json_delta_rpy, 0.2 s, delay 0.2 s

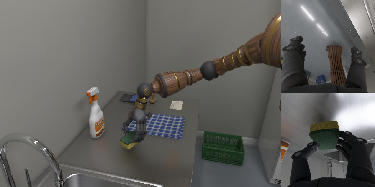R 511 -590 66, 39 13 -91, -30 96 1, 46, tips 0 -33 145, 23 31 147, 0 30 147, -23 30 146. L 699 236 241, 0 0 -100, 0 -100 0, 126, tips 0 76 145, 23 -74 147, 0 -74 147, -23 -74 147. Camera 895 215 702, -43 -80 -41, -88 48 -1

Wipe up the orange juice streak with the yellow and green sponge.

{"right": {"position": {"x": 14.9, "y": -15.4, "z": -10.0}, "rotation": {"roll": 0.4, "pitch": -0.3, "yaw": 6.2}, "grip": 0.24}}
